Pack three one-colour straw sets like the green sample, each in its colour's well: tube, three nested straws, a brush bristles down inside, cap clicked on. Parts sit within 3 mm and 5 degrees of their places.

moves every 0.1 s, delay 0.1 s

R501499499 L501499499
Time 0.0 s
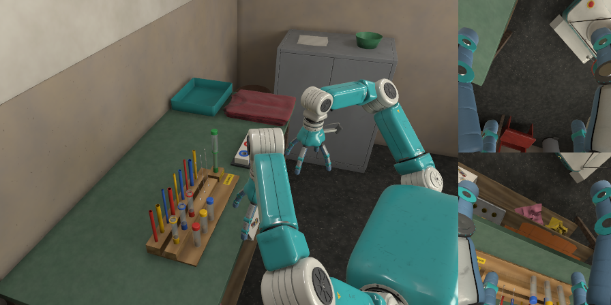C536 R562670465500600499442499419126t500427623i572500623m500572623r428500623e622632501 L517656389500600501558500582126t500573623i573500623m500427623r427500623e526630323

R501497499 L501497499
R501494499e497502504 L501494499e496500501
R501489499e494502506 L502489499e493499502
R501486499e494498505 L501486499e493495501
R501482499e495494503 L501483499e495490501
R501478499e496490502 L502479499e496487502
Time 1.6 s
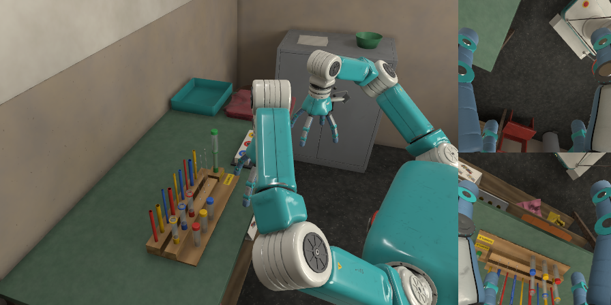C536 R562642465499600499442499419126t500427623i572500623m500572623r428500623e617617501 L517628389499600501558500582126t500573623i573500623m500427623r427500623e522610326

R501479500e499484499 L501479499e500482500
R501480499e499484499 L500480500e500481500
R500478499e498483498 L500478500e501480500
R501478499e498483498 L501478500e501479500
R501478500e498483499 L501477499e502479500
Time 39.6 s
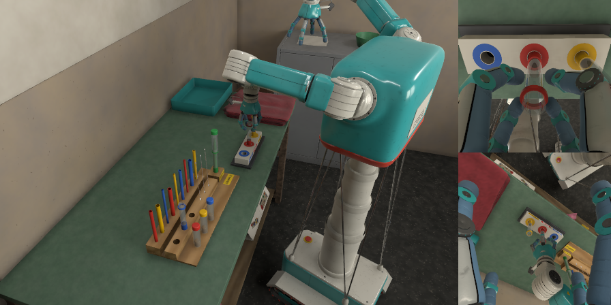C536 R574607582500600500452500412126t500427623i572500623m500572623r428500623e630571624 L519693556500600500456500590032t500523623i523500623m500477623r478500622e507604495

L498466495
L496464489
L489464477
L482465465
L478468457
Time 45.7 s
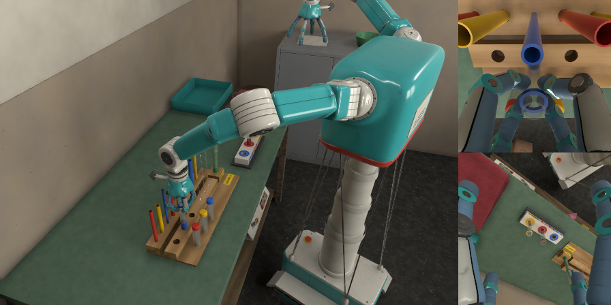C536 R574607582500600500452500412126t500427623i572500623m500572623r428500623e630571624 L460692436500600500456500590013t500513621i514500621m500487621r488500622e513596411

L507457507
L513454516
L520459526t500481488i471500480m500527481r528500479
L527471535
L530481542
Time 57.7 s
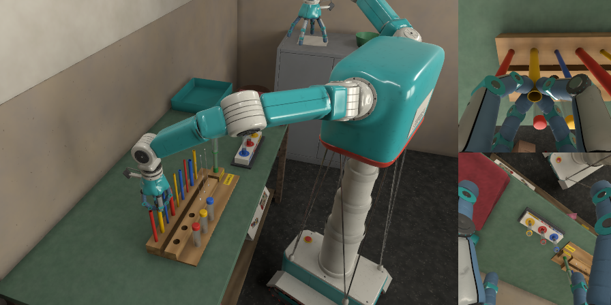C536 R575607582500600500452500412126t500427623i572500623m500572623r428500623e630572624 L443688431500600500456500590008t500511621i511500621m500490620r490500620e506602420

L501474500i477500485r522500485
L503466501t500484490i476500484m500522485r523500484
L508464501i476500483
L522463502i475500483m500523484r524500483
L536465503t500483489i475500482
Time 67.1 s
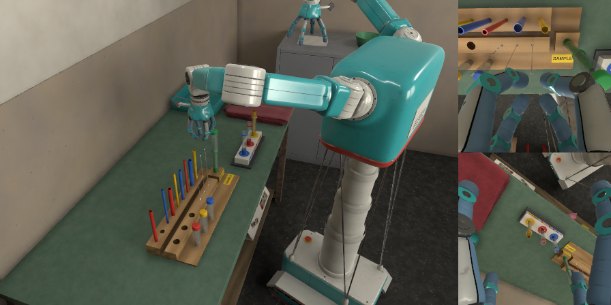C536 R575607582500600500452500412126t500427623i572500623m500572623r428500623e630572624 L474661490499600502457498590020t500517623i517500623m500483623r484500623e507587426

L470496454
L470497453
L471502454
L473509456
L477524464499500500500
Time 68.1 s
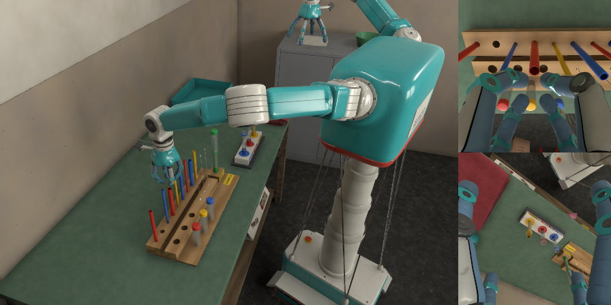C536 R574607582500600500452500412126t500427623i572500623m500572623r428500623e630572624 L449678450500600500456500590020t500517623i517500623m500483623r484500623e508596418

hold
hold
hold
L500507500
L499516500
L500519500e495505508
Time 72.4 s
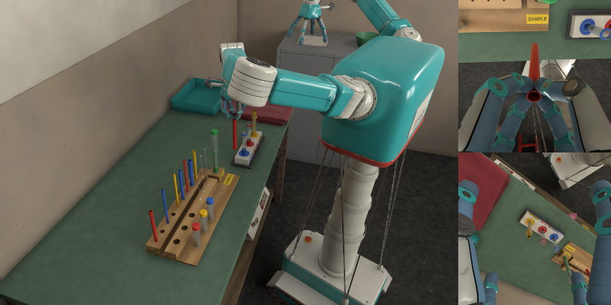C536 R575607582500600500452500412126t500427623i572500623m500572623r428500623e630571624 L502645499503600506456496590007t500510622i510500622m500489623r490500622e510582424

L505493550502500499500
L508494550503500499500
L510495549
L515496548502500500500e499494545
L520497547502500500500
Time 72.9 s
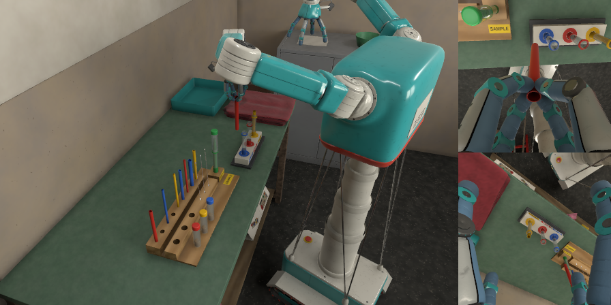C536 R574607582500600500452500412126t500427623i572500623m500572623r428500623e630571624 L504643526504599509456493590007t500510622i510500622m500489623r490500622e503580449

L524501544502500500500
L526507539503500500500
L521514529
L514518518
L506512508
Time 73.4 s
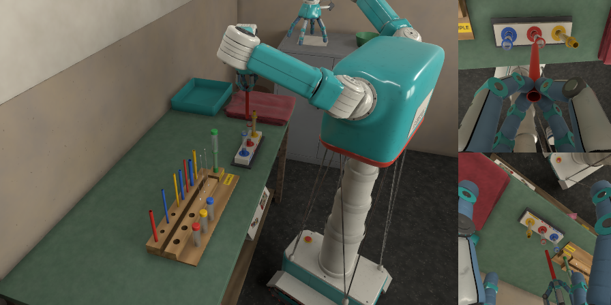C536 R575607583500600500452500412126t500427623i572500623m500572623r428500623e630571624 L516646548504599513456490590007t500510622i510500622m500489623r490500622e504580471

hold
hold
L501499498
L501500499t500481487m499530477
L502503499m499530477
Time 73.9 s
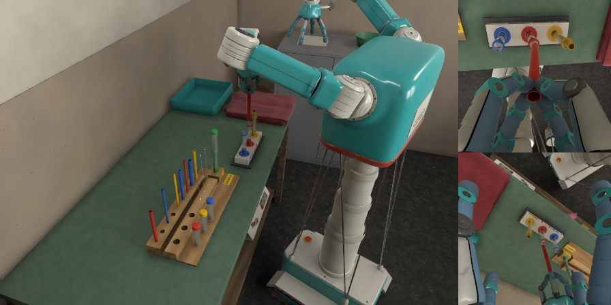C536 R575607582500600500452500412126t500427623i572500623m500572623r428500623e630571624 L517649551504599513456490589007t500510622i510500622m500489623r490500622e504582474

L504506499m499530477
L504506499m499530477
L502504499m499530477
L500504499m499530477
L500505499m498530477
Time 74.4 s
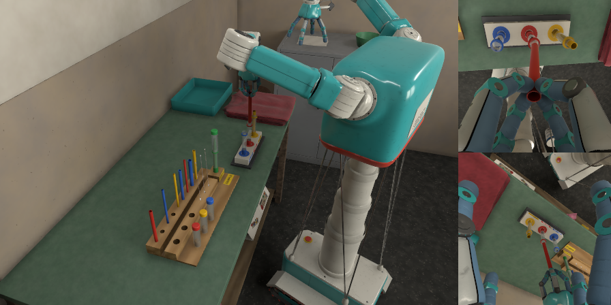C536 R575607582500600500452500412126t500427623i572500623m500572623r428500623e630572624 L518652551504599513456490589007t500510622i510500622m500489623r490500622e504583474

L501503499m498530477
Lm498530477
Lm498530477
Lm498530477
L500499500m498530477
L501499505497500500500m498530477
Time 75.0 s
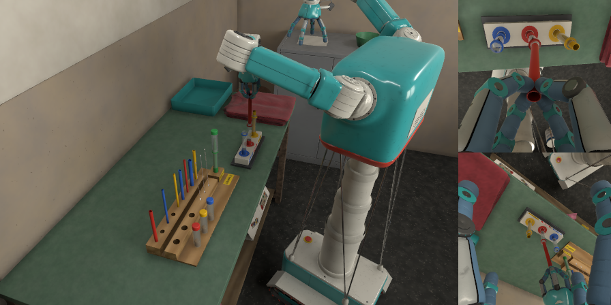C536 R575607582500600500452500412126t500427623i572500623m500572623r428500623e630572624 L518654550504599513456490589007t500510622i510500622m500489623r490500622e504584474

L503499509493500501500m498530477
L504500511492500502500t499481487m498530477
L503502510493500502500t499481487m498530477
L502507507495500502500t499481487m498530477
L502513504496500501500t499481487m498530477
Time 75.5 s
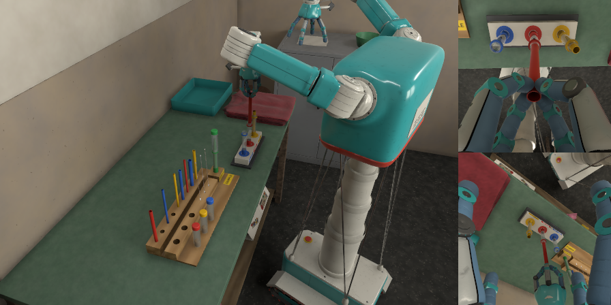C536 R575607583500600500452500412126t500427623i572500623m500572623r428500623e630571624 L519655555502600502456499590007t500510622i510500622m500489623r490500622e506584484

L502526501t499481487m498530477
L501538500m498530477
L501546499m498530477e498522509
L501547499m498530477
L501541499m498530477
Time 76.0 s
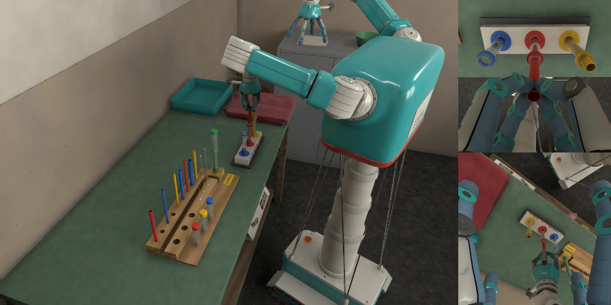C536 R574608582500600500452500412126t500427623i572500623m500572623r428500623e630572624 L519674556502600499456502590007t500510622i510500622m500489623r490500622e506592490

L501531499m498530477
L500517499m498530477
L501505499t499481488m498530477
Lt499481488m498530477
Lt499481488m498530477
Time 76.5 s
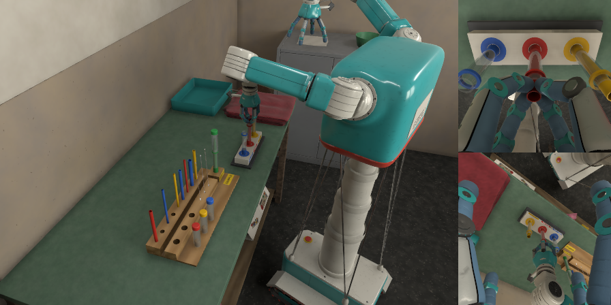C536 R575607582500600500452500412126t500427623i572500623m500572623r428500623e630572624 L519686556502600499456502590007t500510622i510500622m500489623r490500622e506600492

Lt499485491i478500485m498524484r523500485
Lt500495497i492500496m499509496r508500496
Lt500501500i501500500m500499500r499500500
Lt500502500i502500500m500498500r498500500
Lt500503500i503500500m500497500r497500500
Lt500503499i503500499m500497499r497500499
hold
Lt500503500i502500500m500497500r497500500
L501496500i502500501
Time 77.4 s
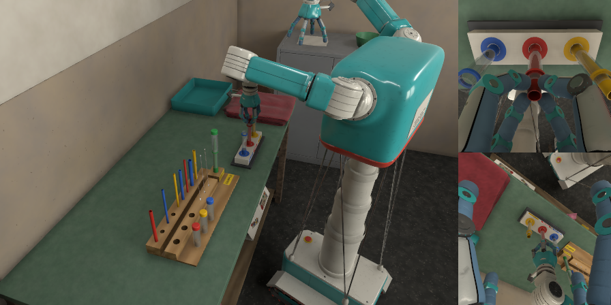C536 R575607582500600500452500412126t500427623i572500623m500572623r428500623e630572624 L519686556502600499456502590016t500514622i515500622m500485623r486500622e506600492

L501487500t500502501
L499476498
L491468488
L481466477i501500500
L474470469
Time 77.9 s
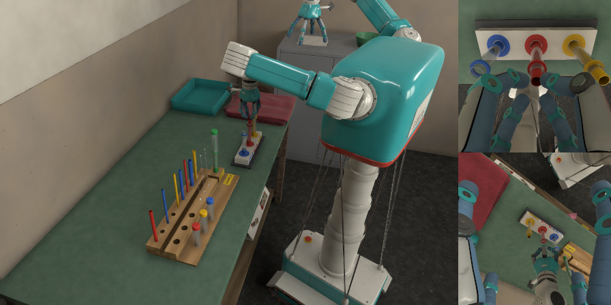C536 R575607583500600500452500412126t500427623i572500623m500572623r428500623e630572624 L517678554502600499456501590020t500517623i516500623m500483623r484500623e505595489

L470475465
L468480463
L466483462e495488460
L465486461e496493461
L466488462e498495462
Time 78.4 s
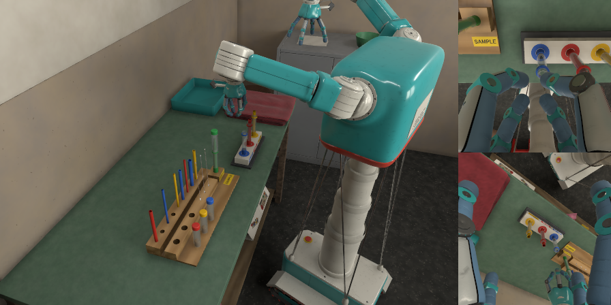C536 R575607582500600500452500412126t500427623i572500623m500572623r428500623e630572624 L501665535502600499456501590021t500517623i517500623m500483623r484500623e501588467

L465491462e499499464
L465491462500500501500e500501466
L465492462e502500467
L465493461
L466494459
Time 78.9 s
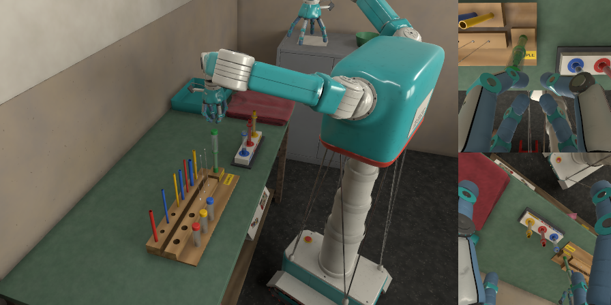C536 R574607582500600500452500412126t500427623i572500623m500572623r428500623e630571624 L484661517501600500456501590021t500517623i517500623m500483623r484500623e501587448

L467496459
L469503459
L473512461500500501500
L480527470
L488539481
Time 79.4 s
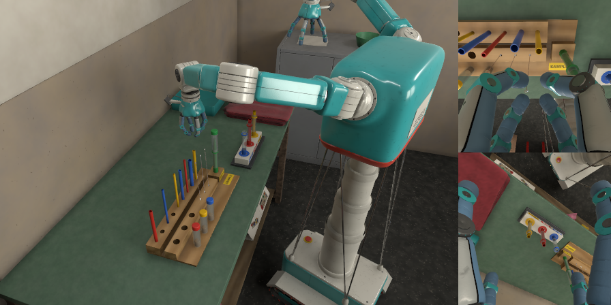C536 R575607582500600500452500412126t500427623i572500623m500572623r428500623e630571624 L465662493501600500456501590021t500517623i517500623m500483623r484500623e503590434

L495540491e495515504
L498532496e496510506
L500517499
hold
hold
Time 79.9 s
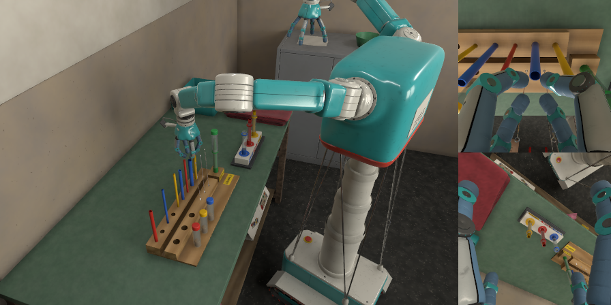C536 R574607582500600500452500412126t500427623i572500623m500572623r428500623e630571624 L462680488501600500456501590021t500517623i517500623m500483623r484500623e501596435

hold
hold
L501507500
L501515500
L500518500
L500516500
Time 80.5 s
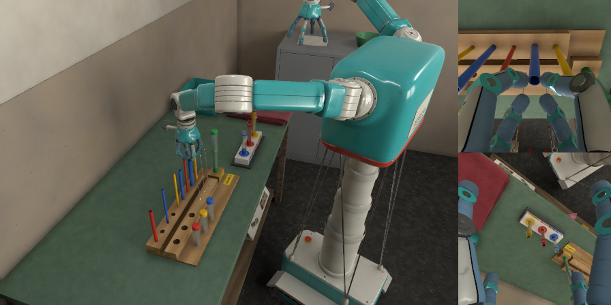C536 R575607582500600500452500412126t500427623i572500623m500572623r428500623e630571624 L462683488500600500456500590021t500517623i517500623m500483623r484500623e501598436

L501509500
hold
hold
Lt500496500i496500500m500504500r503500500
Lt500495500m500505500r504500500
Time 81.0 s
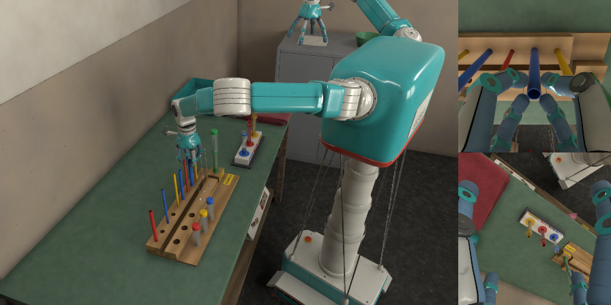C536 R575607582500600500452500412126t500427623i572500623m500572623r428500623e630571624 L462688488500600500456501590020t500517623i517500623m500483623r484500623e500600437

Lt500495500i495500500
Lt500495500i495500500m500505500r504500500
Lt500495500i495500500m500505500r504500500
Lt500500499i499500500m500501500r504500501
Lt500495497i493500496m500508496r506500497
Lt500486492i481500488m500520488r517500489
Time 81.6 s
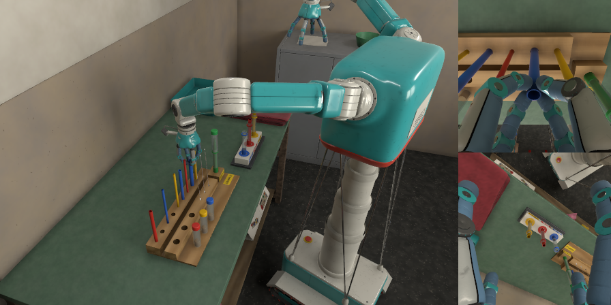C536 R575607582500600500452500412126t500427623i572500623m500572623r428500623e630571624 L462688488500600500456500590011t500511624i513500624m500487624r488500624e500600437

Lt500479487i471500479m500529479r527500479
Lt500478485i470500477m500531476r528500477
L501497499r527500479
L501487499i471500478m500530477
L500474500
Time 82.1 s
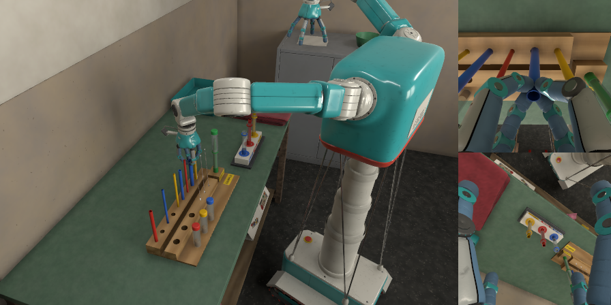C536 R574607582500600500452500412126t500427623i572500623m500572623r428500623e630571624 L462687488500600500456501590007t500510623i511500622m500489623r490500622e500600437

L500465500
L501461500
L501454500
L501448500
L501444501e508480494
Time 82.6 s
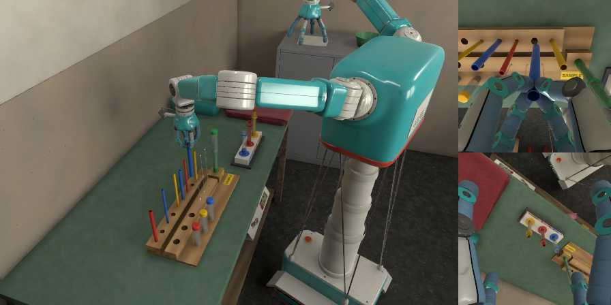C536 R574607582500600500452500412126t500427623i572500623m500572623r428500623e630571624 L462667488500600500456500590007t500510623i511500623m500489623r490500622e502593433

L502443501e507481497
L502443502500500500500e507482499
L502444502e506483501
L502445502501500500500e505484502
L504445503502500499500e505485504
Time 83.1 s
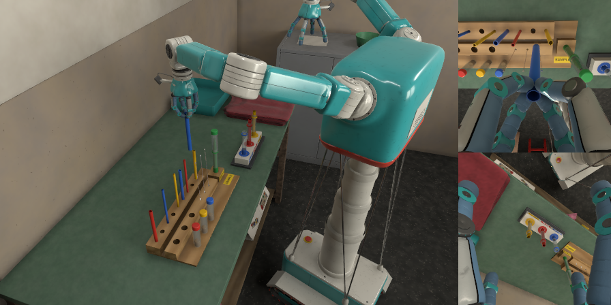C536 R575607582500600500452500412126t500427623i572500623m500572623r428500623e630572624 L462637489500600500456500590007t500510623i511500623m500489623r490500622e506583431

L506446506502500499500
L510450512502500499500
L518467523502500499500
L527488532502500499500
L534503535502500499500
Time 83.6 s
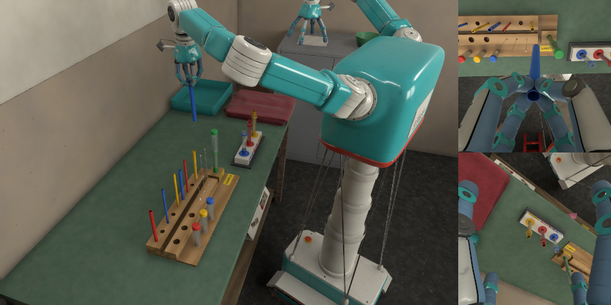C536 R575607582500600500452500412126t500427623i572500623m500572623r428500623e630572624 L469615497502600504456497590007t500510623i511500623m500489623r490500622e508576436

L537511534502500499500
L539515531502500499500e500496508
L539518530502500499500
L539520529503500499500
L538523528
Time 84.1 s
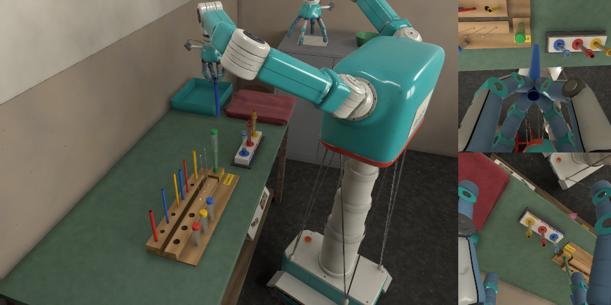C536 R575607582500600500452500412126t500427623i572500623m500572623r428500623e630571624 L488622515503600508456494590007t500510623i511500623m500489623r490500622e508574441

L536527526502500499500
L533531524503500499500
L531535522
L528537519502500499500e495506520
L522534515502500499500
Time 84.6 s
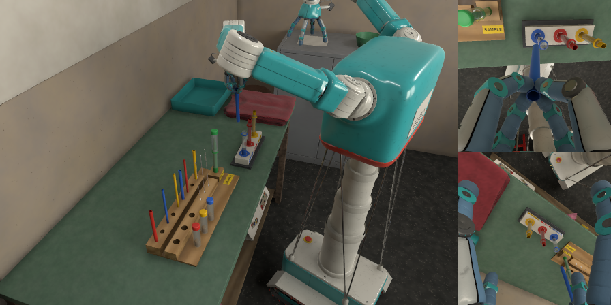C536 R575607582500600500452500412126t500427623i572500623m500572623r428500623e630572624 L506639529504599511456492590007t500510623i511500623m500489623r490500622e505577450

L515528510
L508515505t500480486m501530476
L503504501
hold
hold
L499503498
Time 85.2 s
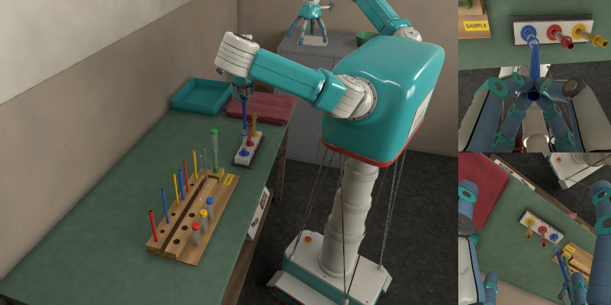C536 R575607582500600500452500412126t500427623i572500623m500572623r428500623e630571624 L511649533505599513456491589007t500510623i511500623m500489623r490500622e503579456

L499507498
L500507498
L500504499
L501504500
L501505500
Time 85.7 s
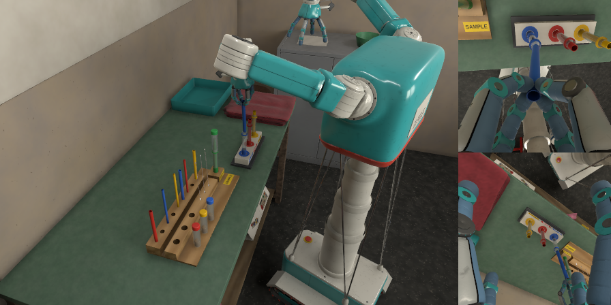C536 R575607582500600500452500412126t500427623i572500623m500572623r428500623e630571624 L511652533505599513456491589007t500510623i511500623m500489623r490500622e502581456

L501504499
Lm501530476
Lm501530476
Lm501530476
L501498501m501530476
L503498505497500502500m501530476
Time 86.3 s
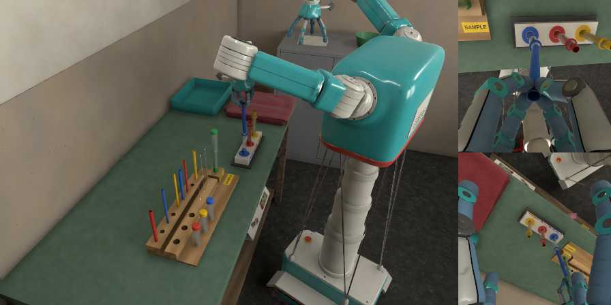C536 R575607582500600500452500412126t500427623i572500623m500572623r428500623e630571624 L511654533505599513456491589007t500510623i511500623m500489623r490500622e502582456

L505499509493500504500m501530476
L506500511492500504500m501530476
L506502510492500504500m501530476
L504507507494500503500m502530476
L502513504497500502500m502530476
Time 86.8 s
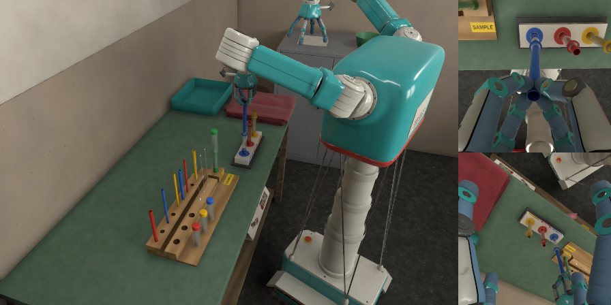C536 R575607583500600500452500412126t500427623i572500623m500572623r428500623e630571624 L513655537499600501456499590007t500510623i511500623m500489623r490500622e503580467

L502526501m502530476
L501538500m502530476
L501545500500500500500m502530476e496521513
L501547499m502530476e497522514
L501541499m502530476
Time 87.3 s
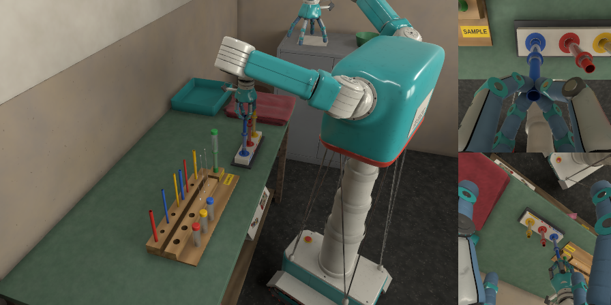C536 R574607582500600500452500412126t500427623i572500623m500572623r428500623e630571624 L513674538498600499456500590007t500510623i511500623m500489623r490500622e502588474

L501532499t501480486m502530476
L501517499t501480486m502530476
Lt501480486m502530476
Lt501480486m502530476
Lt501480486m502530476
Lt500484491i477500485m502524484r521500486
